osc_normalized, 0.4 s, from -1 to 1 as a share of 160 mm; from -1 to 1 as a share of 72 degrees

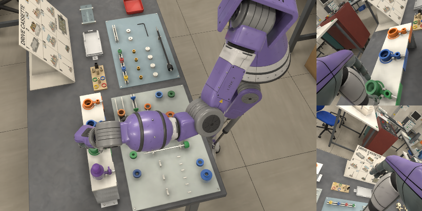R 355 3 480, 0 0 -100, 100 0 0, 96, tips 15 -12 123, 21 106 124, 4 106 125, -13 107 122. L 461 442 146, 0 0 -100, -90 43 0, 23, tips 15 -20 124, 15 -73 125, 7 -44 66, -10 -42 58. Base. Camera 191 944 1141, 6 -57 -82, -99 -11 0

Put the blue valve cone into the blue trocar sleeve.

[0.000, 0.000, 0.000, 0.000, 0.000, 0.000, -1.00, 0.000, 0.000, 0.000, 0.000, 0.000, 0.000, 0.000, 0.000, 0.000, 0.000, 0.000, 0.000, 0.000, 0.000, 0.063, 0.000, 0.000, 0.000, 0.49, 0.000, 0.000, 0.000, 0.000, 0.008, 0.005, -0.004, 0.004, 0.032, 0.000, 0.005, 0.029, 0.000, 0.000, 0.000]
